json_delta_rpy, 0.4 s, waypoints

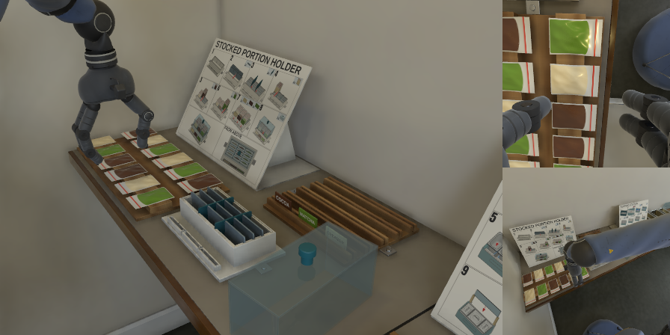R 571 113 113, 5 1 -100, -100 -3 -5, 81, tips 0 -53 177, 15 51 178, -15 52 178. Base. Camera 343 -853 518, 45 78 -44, 86 -50 -1

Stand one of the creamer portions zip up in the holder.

{"arm": {"position": {"x": 20.1, "y": -8.8, "z": -65.1}, "rotation": {"roll": -0.4, "pitch": -0.8, "yaw": 1.0}, "thumb": {"thumb_x": 0.0, "thumb_y": -0.3, "thumb_z": 0.0}, "index": {"index_x": 0.0, "index_y": 0.5, "index_z": -0.1}, "middle": {"middle_x": 0.0, "middle_y": 0.4, "middle_z": 0.0}}, "base": {"forward": -0.1, "left": 0.0, "turn_left": 0.0}}
